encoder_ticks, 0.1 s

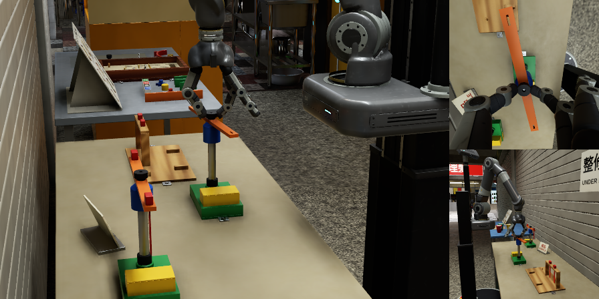R joints 40 12 -3 135 -9 38 135, 331 -252 242, 0 0 -100, -99 15 0, 22, tips 0 -24 175, 30 108 170, 0 21 177, -30 106 171. Torso joints 831. Base. Camera 785 1474 714, -26 -92 -31, -96 27 -1
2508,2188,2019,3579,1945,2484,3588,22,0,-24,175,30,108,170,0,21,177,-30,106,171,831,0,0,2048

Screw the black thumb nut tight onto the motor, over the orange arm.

2485,2188,1995,3578,1953,2486,3854,6,0,-5,167,30,108,170,0,-8,164,-30,107,171,831,0,0,2048
